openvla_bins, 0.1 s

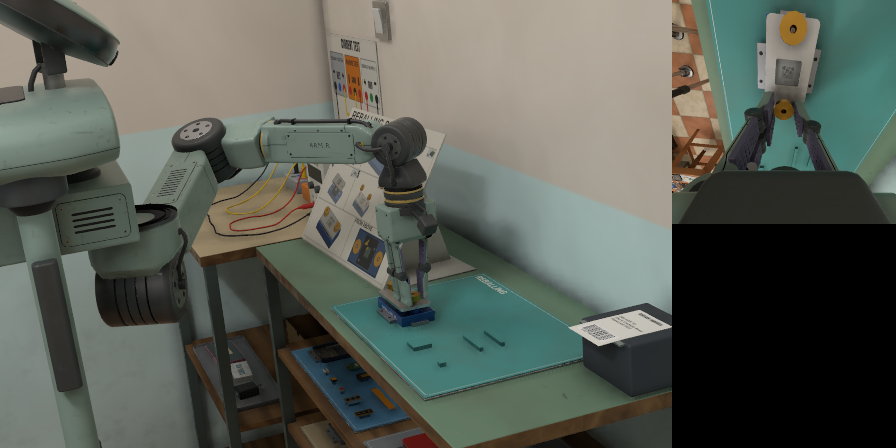R 124 106 1686, 11 96 28, 91 -20 36, 24. Camera 638, -11 -96 -27

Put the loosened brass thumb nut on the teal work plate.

128 128 128 127 124 127 44
